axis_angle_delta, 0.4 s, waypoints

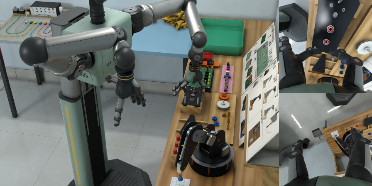R 400 -295 397, 1 -1 -100, 0 100 -1, 126, tips 0 -75 145, 23 74 147, 0 74 147, -23 74 147. L 367 333 82, -3 -4 -100, 86 51 -4, 17, tips 0 19 129, 23 -96 135, 0 -16 130, -23 -95 135. Camera 1134 -1300 1353, -46 68 -57, 84 54 -4

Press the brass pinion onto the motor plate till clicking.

right position: -0.1 -0.1 -0.1; index: 0.0 0.0 0.0; middle: 0.0 0.0 0.0
left position: 6.9 -0.2 1.9; rotation: -0.03 0.02 1.00 11.0; gripper: 3.1; thumb: 0.0 0.7 0.1; index: 0.0 -0.8 -0.6; middle: 0.0 -0.7 0.1; ring: 0.0 -0.7 -0.6
